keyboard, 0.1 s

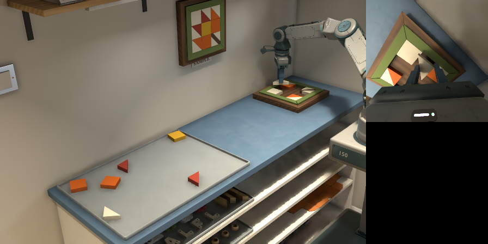R 437 839 2129, 0 100 -1, 2 1 100, 38. Base. Camera 918, -2 44 90, 100 5 0

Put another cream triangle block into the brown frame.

> x4 B -5 0 -0.1
